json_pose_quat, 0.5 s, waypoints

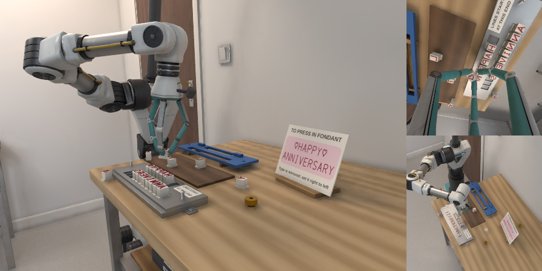R 593 -194 87, -13 -7 -99, -16 -98 9, 24, tips 0 -18 199, 15 8 198, -18 10 199. Camera 1302 -501 268, -84 52 -19, 53 85 -4
{"arm": {"position": [0.593, -0.194, 0.087], "rotation": [0.039, 0.994, -0.083, -0.061], "gripper": 0.024, "thumb": [0.000, -0.018, 0.199], "index": [0.015, 0.008, 0.198], "middle": [-0.018, 0.010, 0.199]}}

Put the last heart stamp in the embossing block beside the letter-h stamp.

{"arm": {"position": [0.695, -0.216, 0.069], "rotation": [0.035, 0.960, 0.253, -0.113], "gripper": 0.003, "thumb": [0.000, -0.010, 0.197], "index": [0.008, 0.004, 0.197], "middle": [-0.008, 0.004, 0.196]}}
